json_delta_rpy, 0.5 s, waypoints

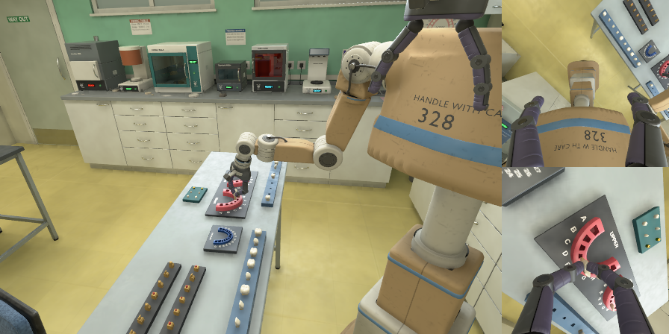R 200 -648 76, 4 -30 -95, 14 -94 30, 1, tips 0 -9 145, 0 8 146. L 280 -43 576, 0 0 -100, 0 -100 0, 126, tips 0 75 146, 0 -74 147. Base. Camera 749 117 679, -56 -68 -46, -76 65 -3

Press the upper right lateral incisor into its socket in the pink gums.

{"right": {"position": {"x": 0.7, "y": -0.4, "z": -7.7}, "rotation": {"roll": -0.4, "pitch": -0.2, "yaw": 0.0}, "thumb": {"thumb_x": 0.0, "thumb_y": 24.5, "thumb_z": -14.9}, "index": {"index_x": 0.0, "index_y": -36.1, "index_z": -25.2}}, "left": {"position": {"x": 0.6, "y": -0.3, "z": -0.1}, "rotation": {"roll": 0.1, "pitch": 0.0, "yaw": 0.0}}}
